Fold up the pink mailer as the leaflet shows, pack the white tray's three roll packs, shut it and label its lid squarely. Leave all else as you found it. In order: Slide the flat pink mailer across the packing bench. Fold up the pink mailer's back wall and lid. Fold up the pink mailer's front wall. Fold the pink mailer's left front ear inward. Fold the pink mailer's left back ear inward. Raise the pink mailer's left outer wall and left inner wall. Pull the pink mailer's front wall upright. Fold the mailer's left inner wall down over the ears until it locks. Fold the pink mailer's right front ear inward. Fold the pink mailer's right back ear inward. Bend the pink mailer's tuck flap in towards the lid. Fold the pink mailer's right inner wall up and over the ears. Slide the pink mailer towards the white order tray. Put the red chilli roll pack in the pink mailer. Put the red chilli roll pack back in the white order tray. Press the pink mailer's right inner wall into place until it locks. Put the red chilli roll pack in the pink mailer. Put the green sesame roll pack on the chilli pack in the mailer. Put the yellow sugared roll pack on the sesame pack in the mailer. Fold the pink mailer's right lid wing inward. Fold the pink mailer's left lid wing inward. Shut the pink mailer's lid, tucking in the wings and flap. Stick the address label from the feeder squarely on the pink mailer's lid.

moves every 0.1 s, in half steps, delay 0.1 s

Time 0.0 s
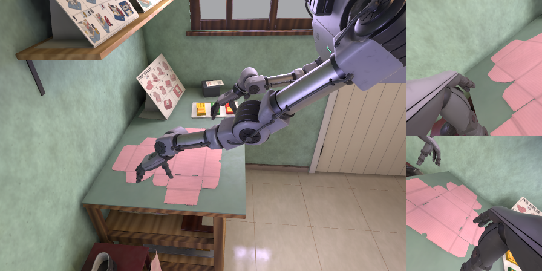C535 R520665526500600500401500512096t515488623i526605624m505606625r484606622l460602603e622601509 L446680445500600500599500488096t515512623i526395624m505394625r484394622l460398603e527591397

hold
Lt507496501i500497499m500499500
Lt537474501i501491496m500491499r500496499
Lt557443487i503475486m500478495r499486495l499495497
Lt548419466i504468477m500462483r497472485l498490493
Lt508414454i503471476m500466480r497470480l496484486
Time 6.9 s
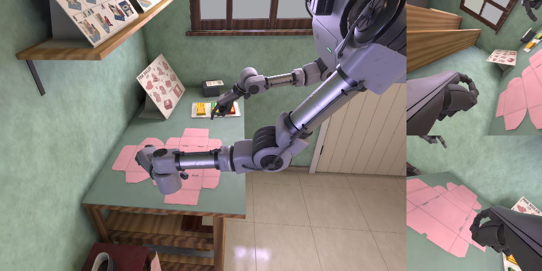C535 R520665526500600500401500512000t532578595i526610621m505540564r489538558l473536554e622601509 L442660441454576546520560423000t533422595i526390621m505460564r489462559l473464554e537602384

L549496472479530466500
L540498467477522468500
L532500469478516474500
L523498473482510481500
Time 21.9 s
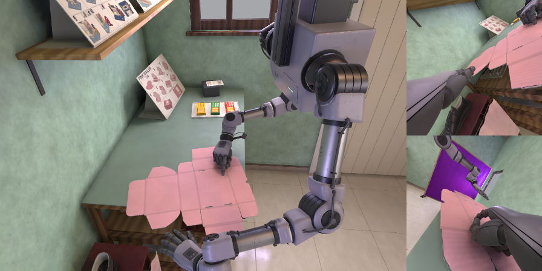C535 R518715488499592460459463416000t533578594i527612620m505540564r489538558l473536554e600650536 L477711375479595523564531430029t556396575i530357597m505348603r480359601l457382589e573649372

Ri498477506 L445574549496510496500t502501500
L446570559496510496500t501501500r500499499
Ri498476506 L449550575496508498500
L454532589t498499500
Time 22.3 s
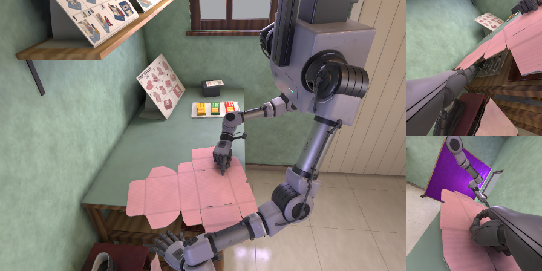C535 R518715488499592460459463416000t533578595i527612621m505540564r489538558l473536554e600650536 L468724384483596522561528425030t557397574i530357597m505347602r480356598l456378586e554648382

L458518598
Ri498476506 L460506594502500504500
L474476565505500512500m500501501
Ri498475505 L488448531507502522500t501500500
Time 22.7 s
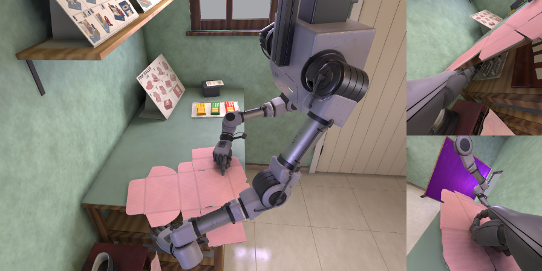C535 R518715488499592460459463416000t533577595i527612621m505540564r489538558l473536554e600650536 L459729403483596522559528424029t556396574i530357597m505347602r480355598l456378586e543647394

Rt498491509 L495444512508502531500i500499499m500499500
L492456507510504535500t499500500
L490466507508508537500i500499498
L490464505506512536500i500501500
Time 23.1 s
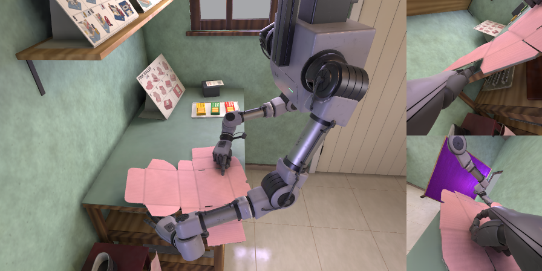C535 R517715488499591459460463417000t533577596i527611621m505540564r489538558l473536554e599650536 L455719407466590527551542425030t556396574i530356596m505346602r480355598l456378586e552651394

Rt499492508i497475506 L492464505504514536500t501500500i500499499
Rt499493507 L492464503504514536500i500501500
L492464505504516536500i500501500
Ri497474506 L494462504502516534500
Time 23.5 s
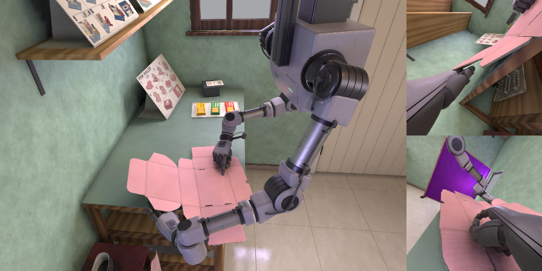C535 R517715488499591459460462417000t533577596i527611621m505540564r489538558l473536554e599650537 L452711408447578534532555423030t556396574i530357597m505346602r480355598l456378586e553651391

Rt499493506 L498458502498518532500
Rt499494506i497473506 L504454504494520532500i500498498
Rt499494506 L506450504492522532500
Rt499494506 L508450502490522529500
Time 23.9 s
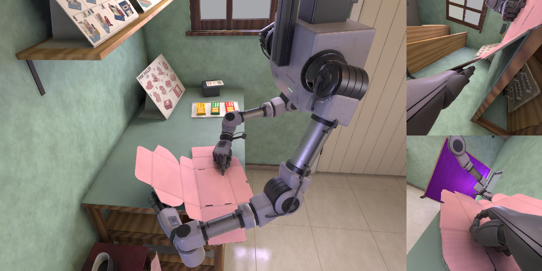C535 R517715488499591459460462417000t532577595i527612621m505540564r489538558l473536554e599650537 L451702409434564540508558419029t556396574i530358598m505346602r480355598l456378586e552650388

Ri497472506 L512450505490522529500i500499499
Rt499495505 L518452507490520529500
L523452509490520529500
L529452510488520529500
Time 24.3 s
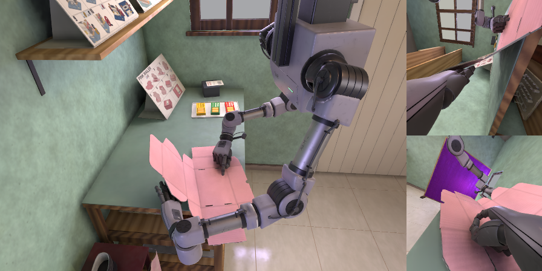C535 R517715488499591459460462417000t532577595i527611621m505540564r489538558l473536554e599650537 L453691410428552546483551415029t556396574i530358597m505346602r480355598l456378586e555650385

Ri497471505 L535454512488520529500i500499500
Rt499495505 L541456515488520529500
L551460517490522529500i500499499
L561466520490522527500
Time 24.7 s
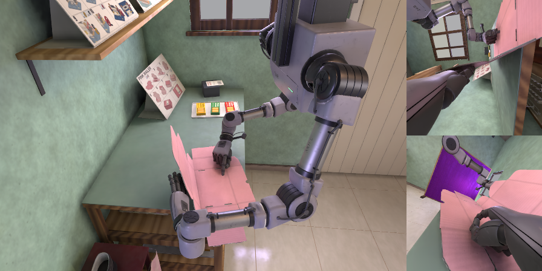C535 R517715488499591459460462417000t533577595i527611621m505540564r489538558l473536554e599650537 L460681413425541552462536415030t556396574i530357597m505346602r480355598l456378586e561651383

Rt499496505 L573478523489522523500
Rt499496504i497471505 L579492523487520517500i500501500
L583508523485520509500
L583522523484518503500i500501500
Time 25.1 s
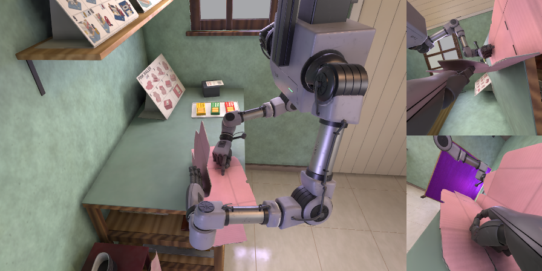C535 R517715488499591459460462416000t533578594i527611621m505540564r489538558l473536554e599650537 L474676417426533559445521419028t556396574i530359600m505346602r480355598l456378586e572653381

L577536521484516495500i500496495
Rt500497504 L571546520485516491500
L563558520485514487500
Ri497471506 L551562517485510489500
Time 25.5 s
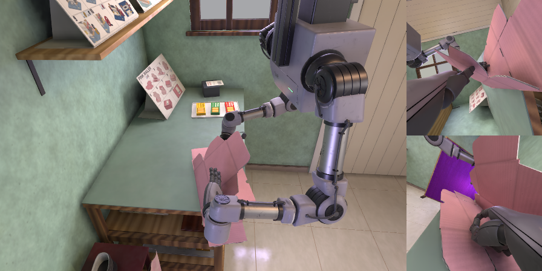C535 R517715488499591459460462416000t532578594i527611621m505540564r489538558l473536554e599650537 L490683421434541563435512425027t555396574i530360601m505346602r480355598l456378586e583654384

L533544512489504491500t501501500i500501500
Ri497470506 Li500497496
L506504502
Lt502501500i501495493
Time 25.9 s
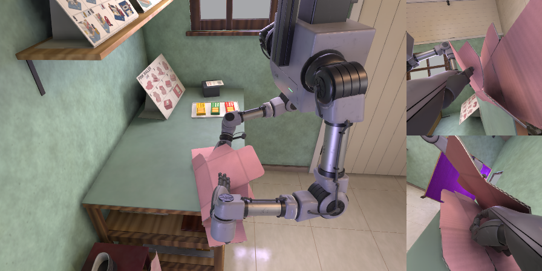C535 R517715488499591459460462416000t533578594i527611621m505540564r489538558l473536554e599650537 L497691423440549563433511427026t553395574i530361603m505346602r480355598l456378586e586656389

R506522506 Li501495493
R504508504 L502502502t503501500i501495493
R502492502t499497503i497470505 L502502502500500502500t504501500i501496493
R502488502t500500501 Li501496493
